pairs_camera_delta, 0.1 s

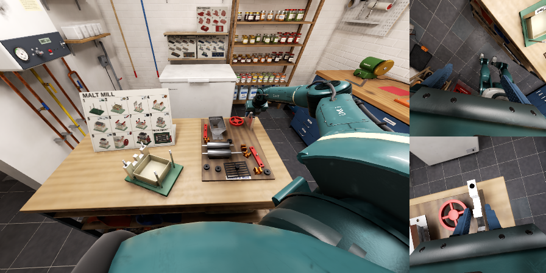R 279 -135 836, -1 32 95, 100 -2 2, 32. L -372 136 129, 0 73 68, 85 -36 39, 110. Base. Head -32 43. Camera 555, 0 -73 -68

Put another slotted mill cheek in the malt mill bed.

R: position x=+0 y=+0 z=+0 grip=-32 | L: position x=+0 y=+0 z=+0 | base forward=+0 left=+0 turn_left=+0.0 | head pan=+0.2 tilt=+0.0
